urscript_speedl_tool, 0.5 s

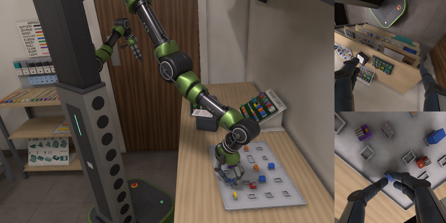R 171 649 687, 8 100 -6, 80 -10 -60, 8, tips 0 -13 144, 12 12 145, -12 13 146. L -219 361 1570, 36 88 -31, -6 35 93, 126, tips 0 75 145, 12 -74 147, -12 -74 147. Base. Camera 679, -4 44 90, 99 10 0

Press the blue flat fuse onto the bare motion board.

speedl(in_tool([0.000, 0.000, 0.000, 0.00, 0.00, 0.00]), a=5) # right
rq_move(225) # right
set_thumb([0.000, -0.019, 0.007]) # right
set_index([0.000, 0.012, 0.004]) # right
set_middle([0.000, 0.010, 0.003]) # right
speedl(in_tool([0.000, 0.000, 0.000, 0.00, 0.00, 0.00]), a=5) # left
rq_move(0) # left
set_thumb([0.000, 0.000, 0.000]) # left
set_index([0.000, 0.000, 0.000]) # left
set_middle([0.000, 0.000, 0.000]) # left
set_base([0.000, 0.000, 0.000])
